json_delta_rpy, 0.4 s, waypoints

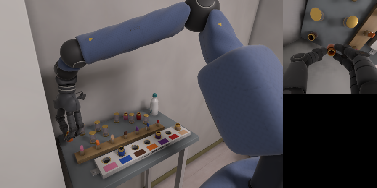R 586 308 79, -2 11 -99, -84 -54 -4, 17, tips 0 -19 176, 15 21 178, -15 21 178. Base. Camera -24 258 469, 85 -39 -37, -41 -91 2

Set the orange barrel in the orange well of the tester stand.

{"arm": {"position": {"x": -27.9, "y": -81.2, "z": 24.8}, "rotation": {"roll": 0.0, "pitch": 0.1, "yaw": -0.1}, "grip": 0.02, "thumb": {"thumb_x": 0.0, "thumb_y": 6.0, "thumb_z": -2.0}, "index": {"index_x": 0.0, "index_y": -5.1, "index_z": -1.6}, "middle": {"middle_x": 0.0, "middle_y": -5.5, "middle_z": -2.0}}, "base": {"forward": -0.6, "left": 0.0, "turn_left": 0.0}}
